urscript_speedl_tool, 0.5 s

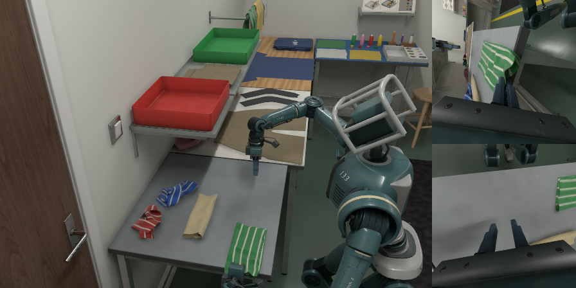R 149 988 1433, -1 97 -24, -15 -24 -96, 30. L 57 1086 966, 21 47 86, -10 88 -45, 3. Base. Camera 1095, -1 51 86, 100 3 0

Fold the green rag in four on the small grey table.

speedl(in_tool([0.000, 0.000, 0.000, 0.00, 0.00, 0.00]), a=5) # right
rq_move(185) # right
speedl(in_tool([0.001, -0.033, -0.001, -0.20, 0.02, 0.00]), a=5) # left
rq_move(255) # left
set_base([0.000, 0.000, 0.000])
